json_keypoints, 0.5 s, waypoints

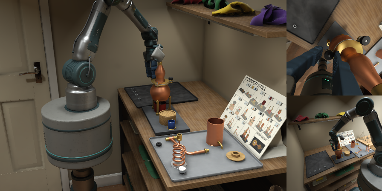R 475 221 228, 5 -16 -99, 34 -93 17, 34. Base. Camera -52 -1567 825, 23 90 -36, 97 -26 -2
{"arm": {"points": [468.9, 240.6, 346.7, 465.8, 246.0, 223.8, 484.1, 195.9, 233.1]}, "base": [0.0, 0.0, 0.000]}

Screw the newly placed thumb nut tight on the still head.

{"arm": {"points": [466.3, 243.4, 346.6, 468.1, 239.7, 225.5, 483.8, 210.0, 231.5]}, "base": [0.0, 0.8, 0.000]}
